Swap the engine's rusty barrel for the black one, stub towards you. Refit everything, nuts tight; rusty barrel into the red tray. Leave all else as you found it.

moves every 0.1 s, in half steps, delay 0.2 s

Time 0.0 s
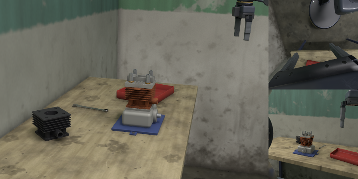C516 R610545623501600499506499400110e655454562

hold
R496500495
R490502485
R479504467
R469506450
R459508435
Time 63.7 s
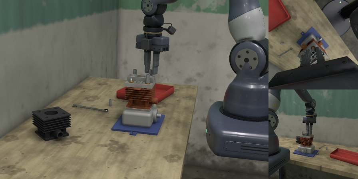C516 R516571562501600499573499432021e568456527

R500500500500602500500
R502498501500600500500
R502498501500600500500
R501500498499600502500
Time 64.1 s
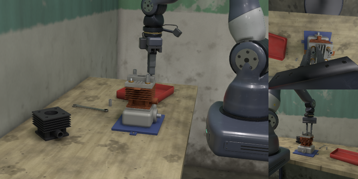C516 R516571562500600500505500400021e568456527

R501500498499598502500
R502500501498600499500
R502500501498600499500
R500500500500600500500
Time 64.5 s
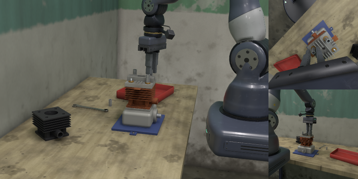C516 R516571562500600500435500424021e568456527

R500498500500600500500
R500498500500600500500
R500500500500594500500
R500500500500558500500
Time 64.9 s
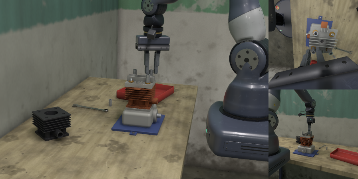C516 R516570562500600499401500490021e568456527

hold
hold
R502500501499500502479
hold
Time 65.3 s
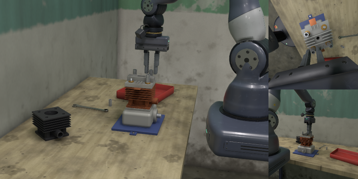C516 R516571562501600500403501525021e568456527

hold
hold
R501498498501492498500
R501498498501456498500
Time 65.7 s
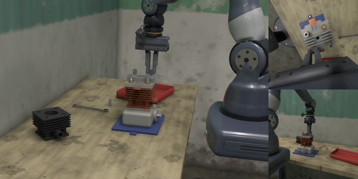C516 R516571562500600499403500525011e568456527

R501498498500420500500
R503498499500402500500
R503498499500398500500
R503498499500398500500
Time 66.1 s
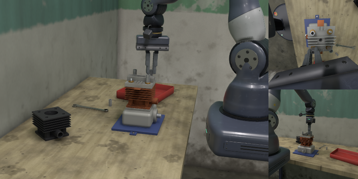C516 R516571562500600499401500485011e568456527

R503498499500398500500
R503498499500398500500
R503498499500400500500
R503498499500400500500
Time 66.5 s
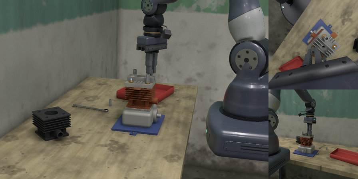C516 R516570562500600499440499420011e568456527

R503498499501398498500
R503498499503400499500
R503498499502400501500
R504498501500398500500
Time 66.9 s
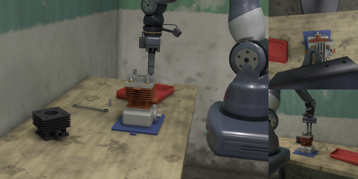C516 R516570562500600499511499401011e568456527

R502500501501400498500
R502498501501410498500
R502496501500422500500
R502496501500428500500
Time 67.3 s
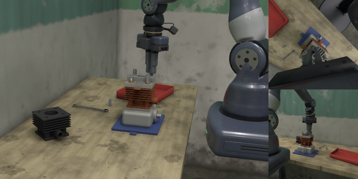C516 R516570562500600500576500435011e568456527

R502496501500428500500
R502496501502428501500
R502496501502434501500
R502498501501458498500
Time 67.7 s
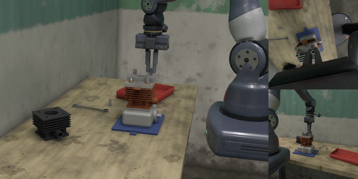C516 R516569562500600499600500492011e569456526

hold
R500500500500498500500
hold
R502498501
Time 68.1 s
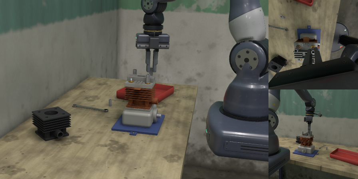C516 R516569562501600499599500511011e569456526

R502486501
R499472502500502500500
R491462513500512500500
R479460530500524500500
R462474554500530500500
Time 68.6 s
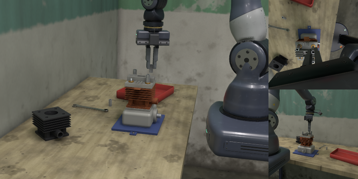C516 R516565562500600499600500509011e570455525

R450490572500532500500
R448500576500532500500
R449502570500534500500
R456510560502534501500
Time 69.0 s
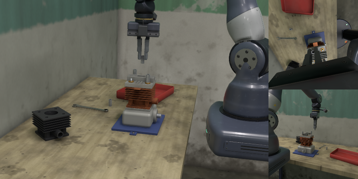C516 R507560575501600499599499486011e565457531

R462522554502536501500
R467534548502536501500
R469544544500536500500
R474554538500534500500
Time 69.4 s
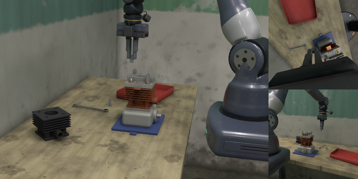C516 R498564588501600499592499460011e555463540

R477566533502536501500
R481578528502536501500
R484590523502536501500
R487596518500534500500
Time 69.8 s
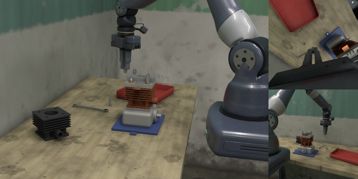C516 R491579597501600499576499434011e543474552

R492598512500532500500
R495588507501526503500
R498574503502522501500
R502556501502516501500
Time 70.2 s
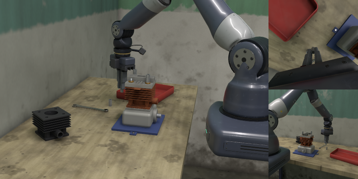C516 R489598600501600499559499420011e537482558

R500542500500510500500
R501530498
R501520498
R503512499
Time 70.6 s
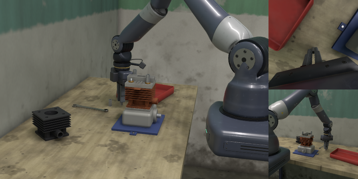C516 R489610600501600500550499414011e532490562

R503504499
hold
hold
R503504499500500500515
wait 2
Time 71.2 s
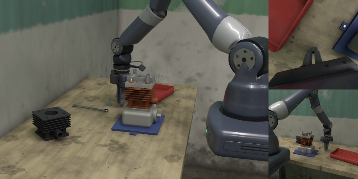C516 R489612600500600500550499414011e531491563

R501498498
hold
hold
hold
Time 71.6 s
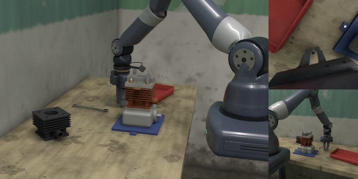C516 R489613600501600500550499414026e531492563

hold
R500478500
R501456498500502500500
R502432497500510500500
R502414497500520500500
R505402493500526500500
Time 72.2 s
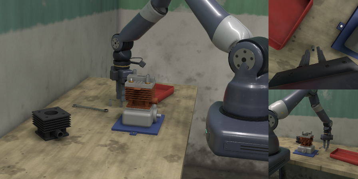C516 R489604600501600500548499412026e534487560

R505398489500530500500
R508402481500532500500
R512406476500534500500
R513418470500536500500
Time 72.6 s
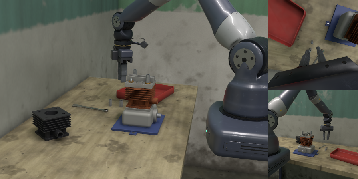C516 R489585598500600500530500405026e540478555

R515430464499536502500
R516446455499534502500
R521458449498536499500
R523472443498536499500
